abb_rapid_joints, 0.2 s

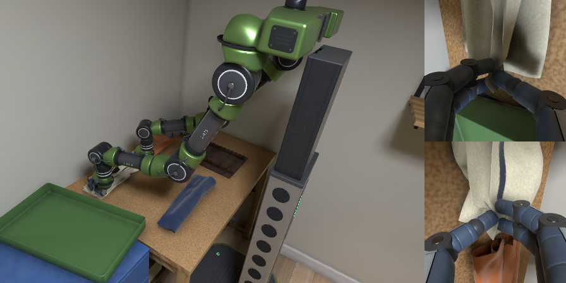R joints -31 31 46 2 -82 21, 621 79 40, 56 10 -82, 81 15 57, 0, tips 0 -5 142, 12 8 145, -12 7 144. L joints 12 16 69 -2 -90 -17, 621 316 40, 57 -5 -82, -82 7 -57, 0, tips 0 4 141, 12 -8 145, -12 -7 144. Torso joints 739. Base. Camera -210 935 939, 37 -77 -52, -86 -50 13
T_ROB_R: MoveAbsJ [-31.4,31.1,45.9,2.0,-81.9,20.7], vmax, fine, tool0;
T_ROB_R: g_MoveTo 0.0;
T_ROB_R: Set_thumb [0.0,-5.3,141.8];
T_ROB_R: Set_index [11.5,8.0,145.0];
T_ROB_R: Set_middle [-11.5,7.3,144.3];
T_ROB_L: MoveAbsJ [11.9,16.3,69.0,-1.7,-90.4,-16.8], vmax, fine, tool0;
T_ROB_L: g_MoveTo 0.0;
T_ROB_L: Set_thumb [0.0,4.4,140.9];
T_ROB_L: Set_index [11.5,-7.8,144.5];
T_ROB_L: Set_middle [-11.5,-7.4,143.8];
Set_torso [738.6];
Set_base [0.0,0.0,0.0];

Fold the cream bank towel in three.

T_ROB_R: MoveAbsJ [-31.3,31.4,44.8,2.0,-81.2,20.6], vmax, fine, tool0;
T_ROB_R: Set_thumb [0.0,9.5,133.9];
T_ROB_R: Set_index [11.5,-5.9,138.5];
T_ROB_R: Set_middle [-11.5,-3.9,138.7];
T_ROB_L: MoveAbsJ [11.8,16.6,67.9,-1.9,-89.9,-16.7], vmax, fine, tool0;
T_ROB_L: Set_thumb [0.0,-8.5,133.8];
T_ROB_L: Set_index [11.5,4.3,138.6];
T_ROB_L: Set_middle [-11.5,3.2,138.9];
Set_base [0.1,-0.1,0.0];
